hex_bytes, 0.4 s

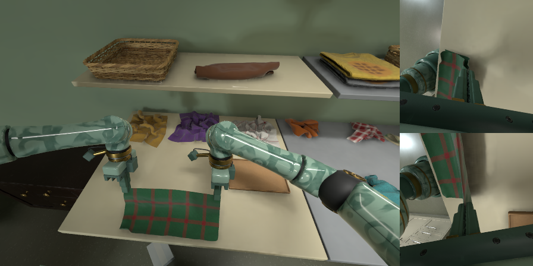R 55 506 209, -3 92 -40, 7 40 91, 2. L -248 507 234, -3 92 -39, 8 39 92, 2. Base. Head 6 46. Camera 1410, 0 72 70, 100 0 0

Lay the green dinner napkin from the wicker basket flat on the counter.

801A168F985A7F67FEF8B7FFA178F48527FA807F94800800800800800
